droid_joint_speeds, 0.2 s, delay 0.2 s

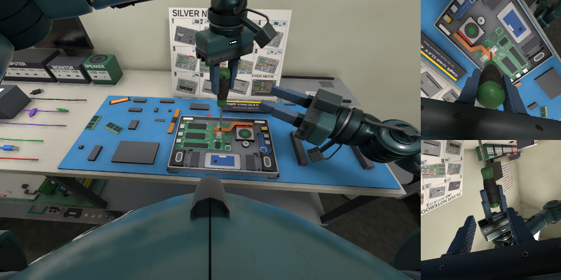R joints 9 75 -24 137 -39 4 108, 401 -132 211, 57 82 0, -82 57 0, 50. L joints 109 7 -95 77 -71 92 -79, 465 -31 200, 0 0 -100, -51 86 0, 33. Torso joints 369. Base. Head 0 52. Camera 105 0 441, 62 0 -78, 0 -100 0

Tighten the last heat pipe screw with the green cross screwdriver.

[0.01, 0.01, 0.00, 0.00, 0.01, 0.00, 0.01, 0.54, 0.19, -0.08, -0.29, -0.12, 0.27, -0.16, 1.99, 0.89, -0.003, 0.000, 0.000, 0.00, 0.00, 0.00]
